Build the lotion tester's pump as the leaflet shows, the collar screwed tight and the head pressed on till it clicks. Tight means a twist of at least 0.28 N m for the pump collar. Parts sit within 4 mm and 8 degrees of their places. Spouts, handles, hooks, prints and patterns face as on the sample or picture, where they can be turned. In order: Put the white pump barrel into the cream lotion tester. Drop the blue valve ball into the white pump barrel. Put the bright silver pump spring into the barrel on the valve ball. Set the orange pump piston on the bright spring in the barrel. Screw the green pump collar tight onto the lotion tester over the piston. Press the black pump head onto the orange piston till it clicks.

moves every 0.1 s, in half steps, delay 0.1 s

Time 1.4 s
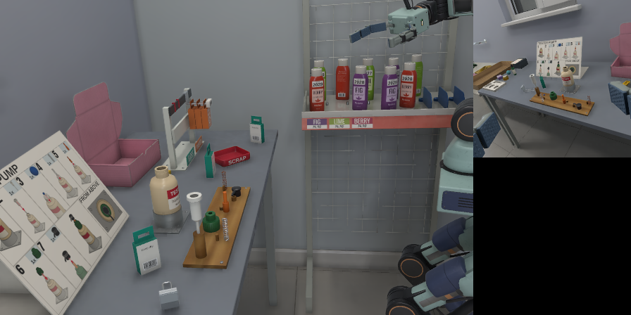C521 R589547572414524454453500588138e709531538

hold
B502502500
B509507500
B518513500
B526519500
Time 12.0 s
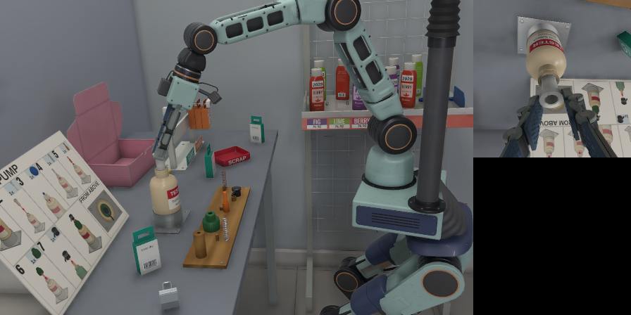C521 R447596512457590491523501403030e561524545

R500526500
R500514500
R500508500
R500504500
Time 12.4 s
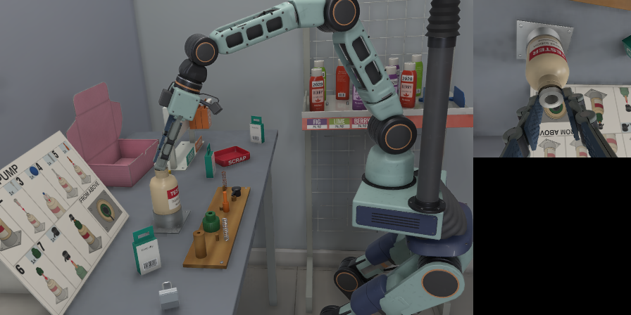C521 R447601512457590490523501403030e560525545

hold
hold
R500500500500500500514
hold
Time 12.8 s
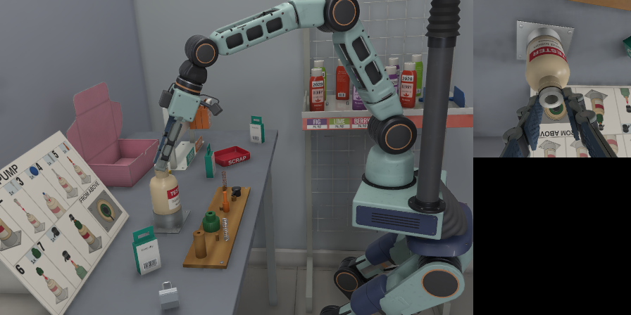C521 R447601512457590491523501403030e560525545

hold
hold
R503498499
R510480495500498500500
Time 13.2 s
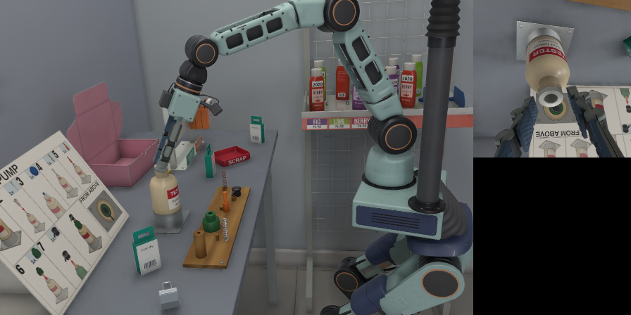C521 R447601512457590491523501403044e561524545

R521464485500494500500
R537470465501480496500
R549492443502466494481
R552520431503450492500
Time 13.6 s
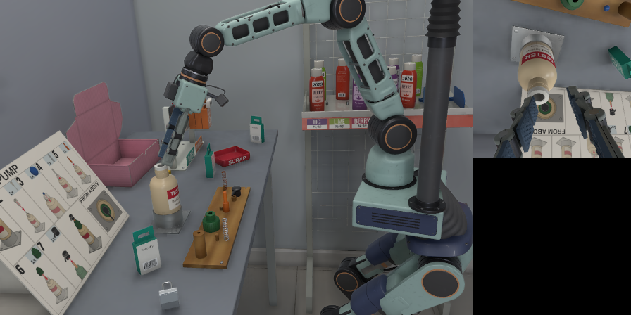C521 R454596505460591485537501407044e565523546

R552540424505440492500
R548558426507434490500
R543568430507432490500
R534576441508432491500
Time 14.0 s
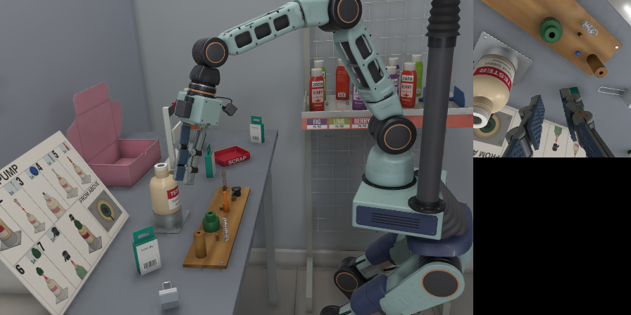C521 R464605490474593475571501430025e562524546

R529582448509434494500
R521584457508442495500
R514576468505454496500
R509564479504468498500
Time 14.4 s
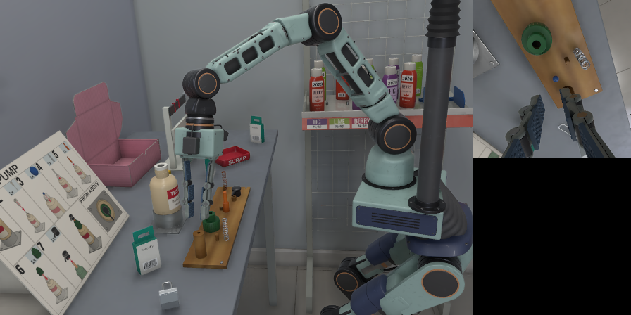C521 R470625479492596473596500472025e547533545

R502548489503482499500
R501524496
R498508499500498500500
hold
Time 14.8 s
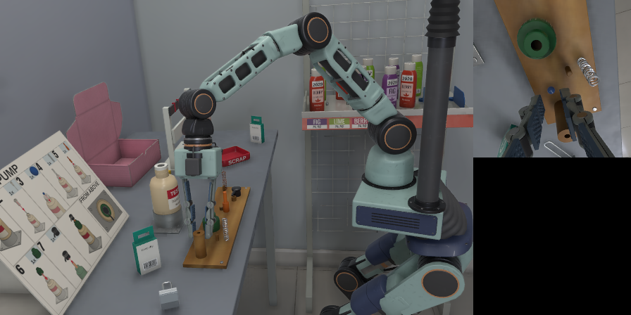C521 R470631478495596473598500480025e543536544

hold
R501510498
R501518496
R499522494
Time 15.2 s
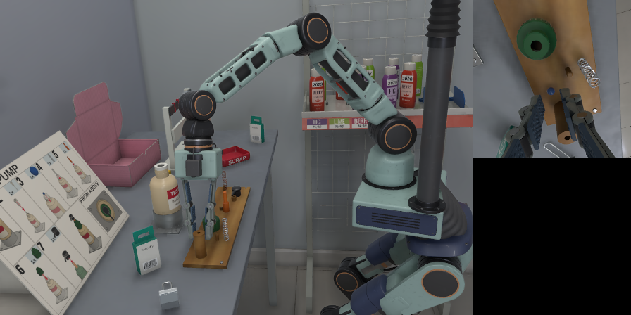C521 R470633477495596473598500481025e543536544

R499518497
R498512499
R500508500500500500483
hold
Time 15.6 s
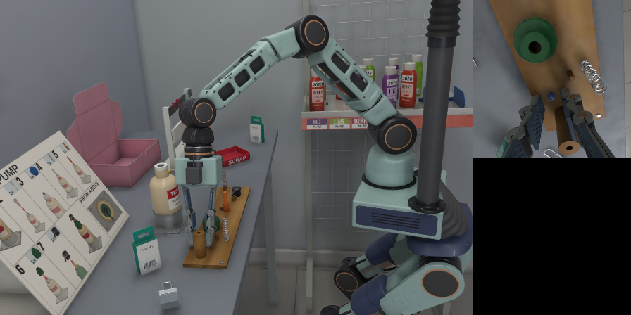C521 R470636477495596473598500481025e541538543

hold
hold
hold
hold
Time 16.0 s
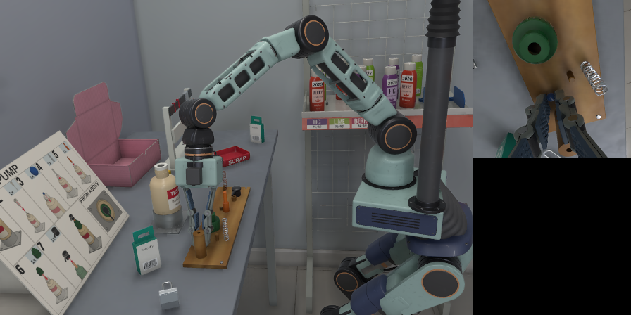C521 R470636477495596473598500481010e541538543

R500498500500500500497
R499482502500502500500
R494462506500506500500
R488442518497520501500
R479430529494534501500
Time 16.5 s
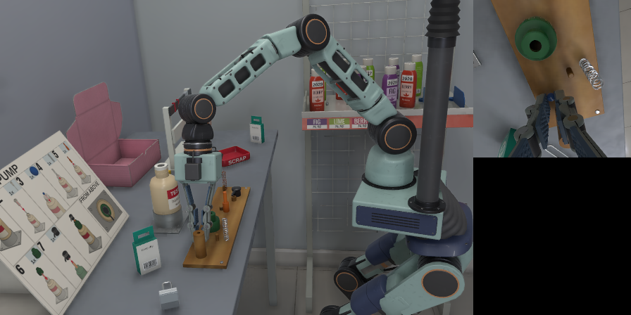C521 R470632477495596473598500479010e542536544

R472420544493548503500
R466418549492558505500
R464418555492566505500
R462420559492568505500
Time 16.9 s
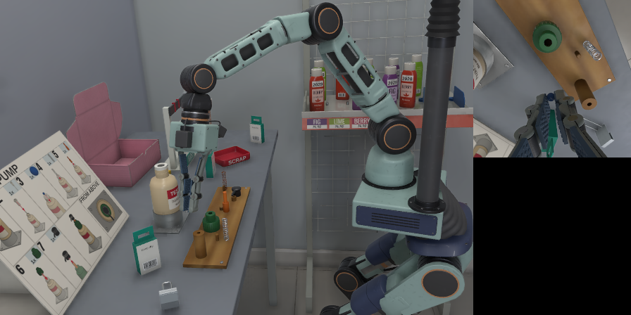C521 R463613487481594473581500442010e554528546

R458424561493566507500
R455428566495566508500
R455438566497558508500
R457454563498546506500
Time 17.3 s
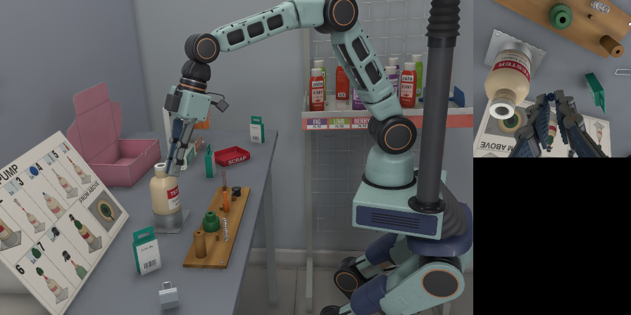C521 R454597501465592482544499410010e561525545

R462478554499534504500
R474502540501520503500
R487508520501508503500
hold
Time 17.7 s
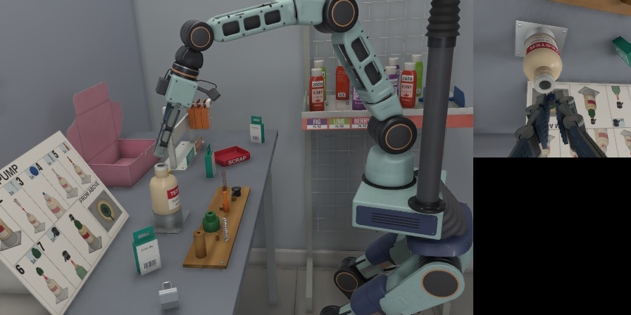C521 R447593511460591490524499403010e559525545

hold
R500500500500500500500
R500502500
R498514499
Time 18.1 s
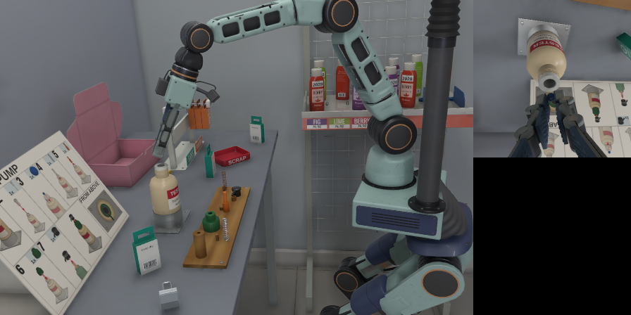C521 R447594512459591490523500403010e560525545

R499526497
R501526498
R500516500
R500508500
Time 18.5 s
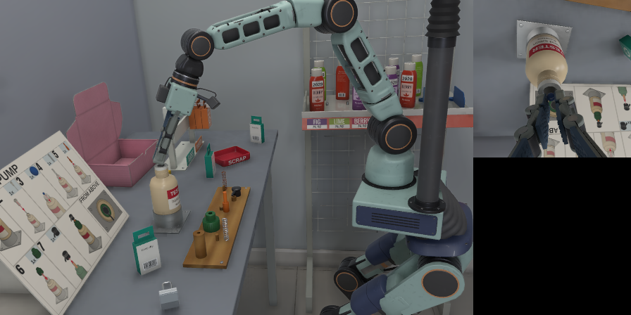C521 R447598512459591490523500403010e559525545

hold
hold
hold
R500500500500500500515
hold
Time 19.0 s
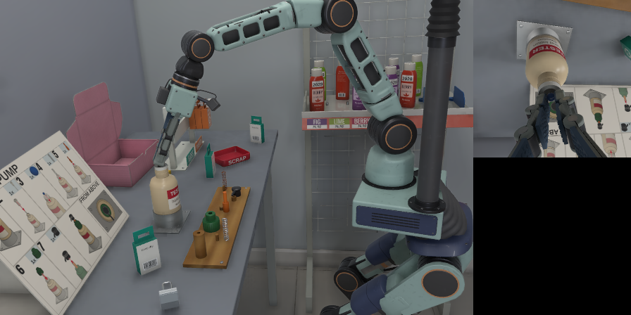C521 R447599512459591490523500403011e559525545

hold
hold
R500500500
hold
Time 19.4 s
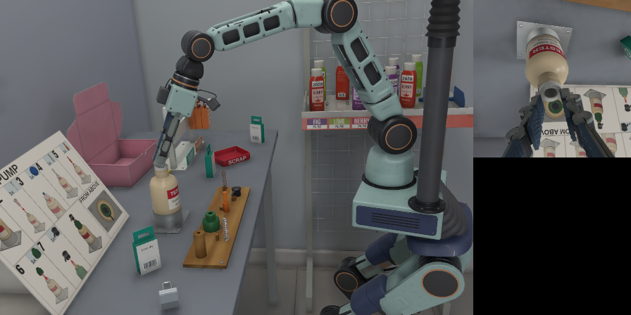C521 R447599512459591490523500403025e559525545

R512500493
R532498480500498500500
R555502464500494500500
R571512453500490500500
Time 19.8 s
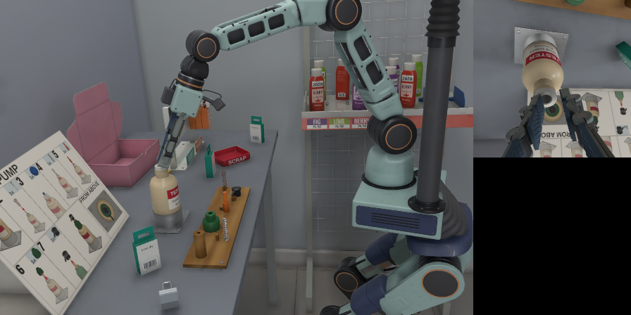C521 R451599509459591489524500403025e562524545

R579526449501486498500
R581534445501482498500
R579538444499480497500
R580544443499480497500
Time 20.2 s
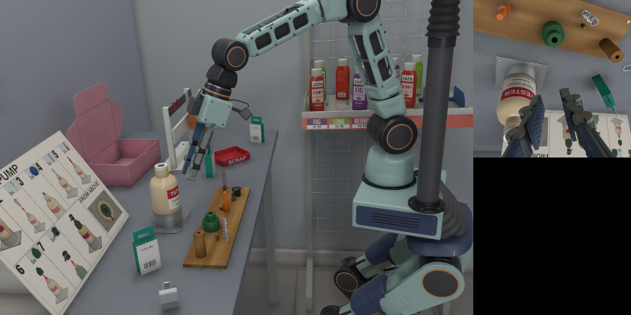C521 R468604497461591485535500406025e572520544

R574548445499480497500
R564550449501482498500
R550546461501488498500
R532544473498492499500
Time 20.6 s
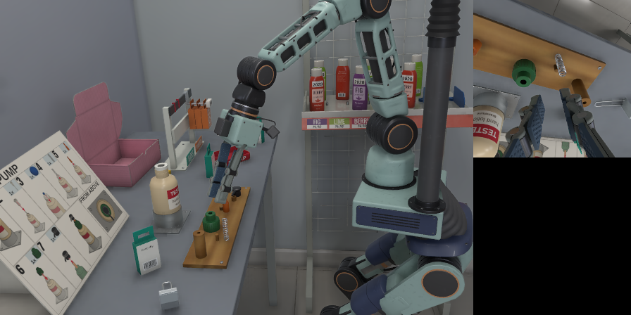C521 R484616485464591481548500412025e579518542

R515532484
R504516493
hold
hold
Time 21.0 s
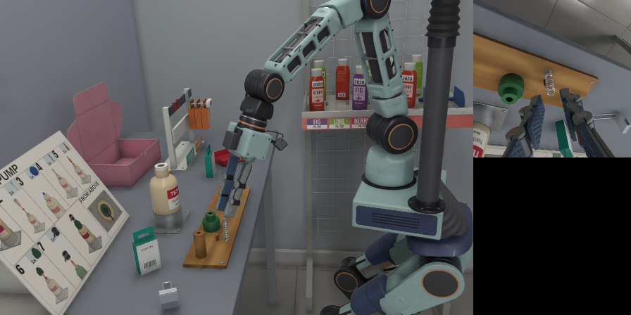C521 R486620483464591479550499413025e578518542

hold
R497510498
R495520497
R494522498503500499500
R497516498
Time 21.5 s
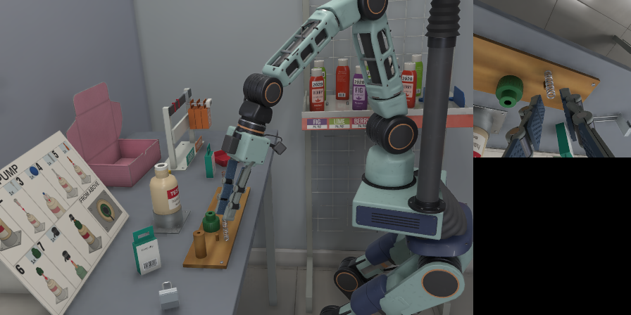C521 R485623483465591479549499413025e576519542

R497512498
R496508499
hold
hold
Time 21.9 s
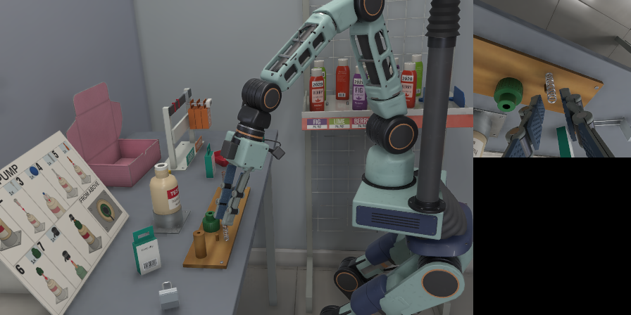C521 R485625482465591480550500413025e574520541

R500500500500500500483
hold
hold
hold
hold
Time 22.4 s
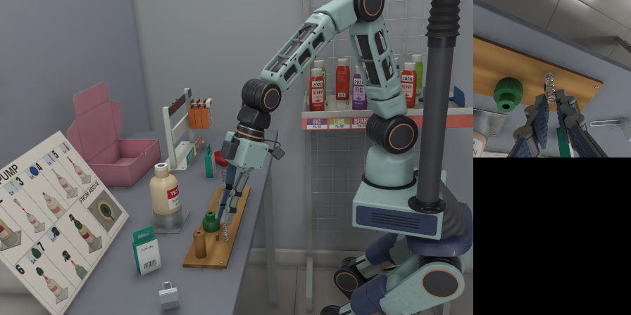C521 R485625482465591480550500413012e574520541

hold
R500496500500500500496
R500482500
R499466502
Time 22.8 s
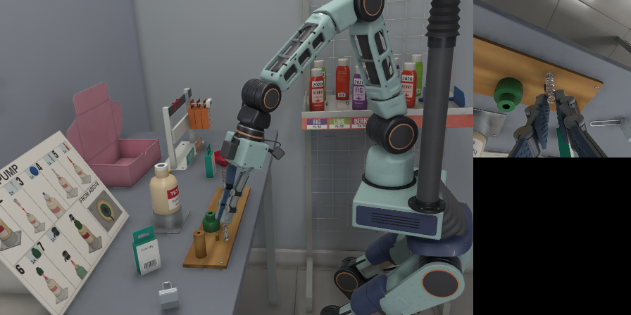C521 R485625482465591480550500413011e574519541

R490450508500502500500
R480436516500504500500
R466430526500508500500
R453428536500512500500
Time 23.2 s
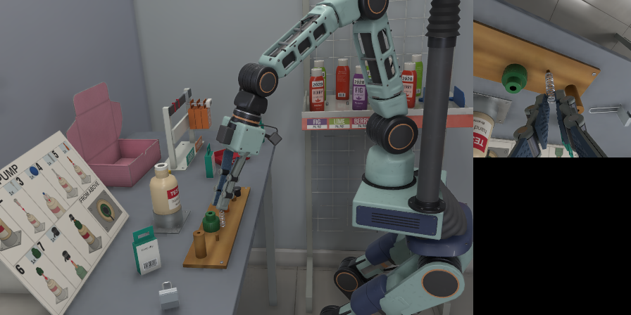C521 R482613485464591481548500412011e577518542

R445430541500514500500
R444434542500514500500
R442436546500514500500
R438438548499516502500
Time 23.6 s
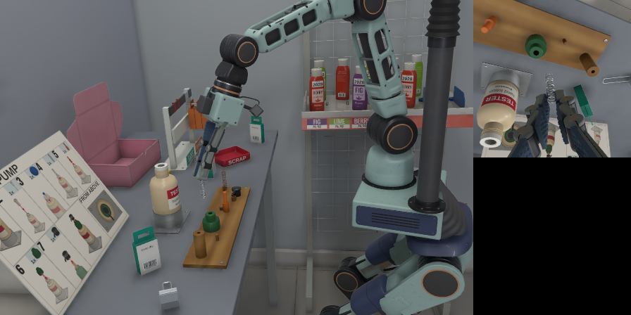C521 R472599492463591484540500408011e575519543

R437444549499516502500
R436446551502514501500
R435458548502512501500
R440474544499510502500
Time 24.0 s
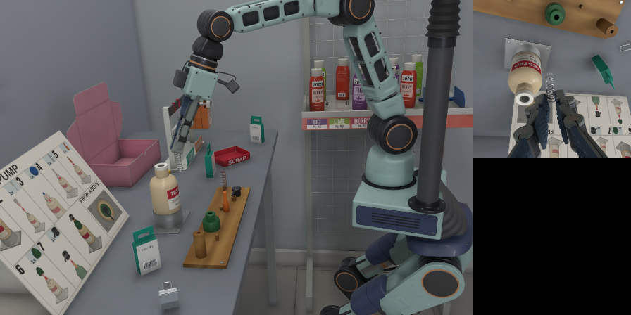C521 R458587503462592488529500404011e567522544

R452494538499508502500
R466508526
R482508512502502501500
R495502504
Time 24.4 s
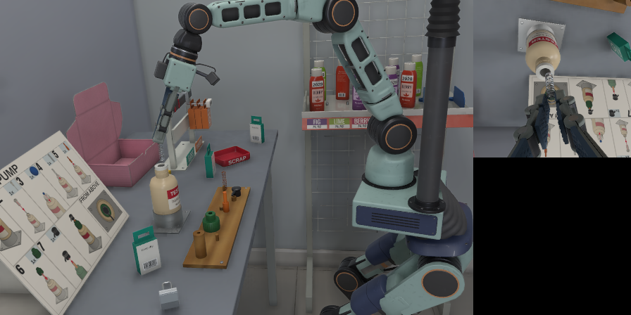C521 R447585512461591490524499403011e559525545

hold
hold
R501510498501500503500
R503520499
